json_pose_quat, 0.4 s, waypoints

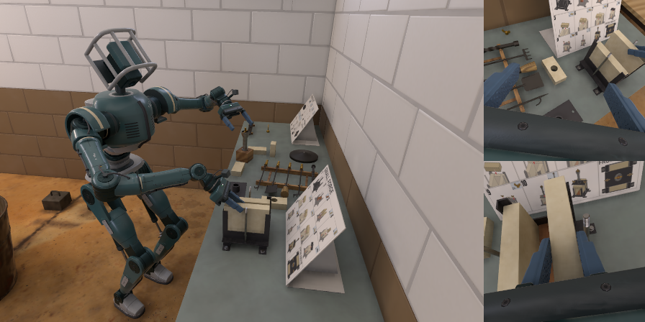R 661 -95 166, 73 26 -63, 34 -94 0, 32. L 484 269 346, 78 -30 -54, -36 -93 0, 110. Base. Camera 1072 -968 826, -38 81 -44, 90 44 2
{"right": {"position": [0.661, -0.095, 0.166], "rotation": [0.075, -0.888, -0.153, -0.426], "gripper": 0.032}, "left": {"position": [0.484, 0.269, 0.346], "rotation": [0.087, 0.864, -0.160, 0.469], "gripper": 0.110}, "base": [0.000, 0.000, 0.000]}

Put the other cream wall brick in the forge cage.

{"right": {"position": [0.660, -0.096, 0.160], "rotation": [0.070, -0.887, -0.155, -0.429], "gripper": 0.000}, "left": {"position": [0.483, 0.269, 0.346]}}
